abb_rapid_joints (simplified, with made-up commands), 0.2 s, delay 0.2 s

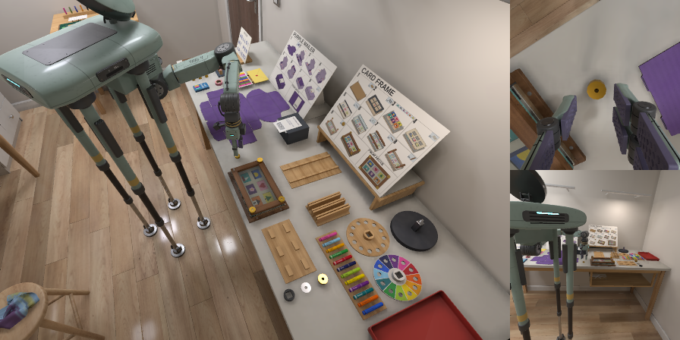R joints 37 103 86 107 -103 -90 -81, 209 -476 60, 0 -1 -100, 90 44 0, 38. Torso joints 619. Base. Camera -413 -1039 920, 51 38 -77, 56 -83 -4
MoveAbsJ [37.2,102.6,86.0,107.5,-102.9,-89.8,-81.3], v10, fine, tool0;
g_MoveTo 38.5;
Set_torso [618.8];
Set_base [0.0,0.0,0.0];

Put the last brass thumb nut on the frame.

MoveAbsJ [36.7,103.0,86.8,108.5,-103.2,-88.7,-90.1], v20, fine, tool0;
g_MoveTo 39.6;
Set_base [-0.1,0.0,0.0];
